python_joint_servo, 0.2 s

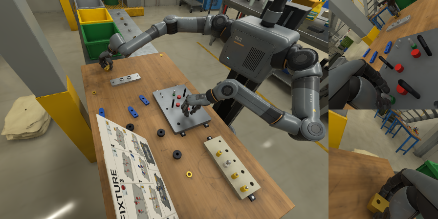R joints 49 72 -60 64 52 -59 74, 646 -622 20, 0 0 -100, 52 -85 0, 29, tips 17 24 124, 25 69 125, 6 70 124, -15 70 121. L joints 38 48 -52 129 37 -65 28, 498 3 59, 13 -3 -99, -65 76 -11, 10, tips 15 -33 124, 24 -58 125, 6 -59 125, -13 -52 121. Torso joints 603. Base. Camera 928 263 626, -45 -46 -76, -77 63 7
right.servo_j([0.849, 1.251, -1.044, 1.109, 0.916, -1.035, 1.296])
right.gripper.move(0.029)
right.move_thumb(0.017, 0.024, 0.124)
right.move_index(0.025, 0.069, 0.125)
right.move_middle(0.006, 0.070, 0.124)
right.move_ring(-0.015, 0.070, 0.121)
left.servo_j([0.661, 0.835, -0.908, 2.254, 0.646, -1.134, 0.493])
left.gripper.move(0.010)
left.move_thumb(0.015, -0.033, 0.124)
left.move_index(0.024, -0.058, 0.125)
left.move_middle(0.006, -0.059, 0.125)
left.move_ring(-0.013, -0.052, 0.121)
torso.move(0.603)
base.move(0.000, 0.000, 0.000)

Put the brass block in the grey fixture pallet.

right.servo_j([0.847, 1.249, -1.045, 1.107, 0.913, -1.032, 1.298])
right.gripper.move(0.021)
right.move_thumb(0.017, 0.028, 0.124)
right.move_index(0.024, 0.063, 0.125)
right.move_middle(0.006, 0.065, 0.124)
right.move_ring(-0.015, 0.065, 0.121)
left.servo_j([0.682, 0.868, -0.863, 2.279, 0.716, -1.159, 0.482])
left.gripper.move(0.014)
left.move_thumb(0.016, -0.030, 0.124)
left.move_index(0.025, -0.062, 0.125)
left.move_middle(0.006, -0.063, 0.125)
left.move_ring(-0.014, -0.061, 0.121)
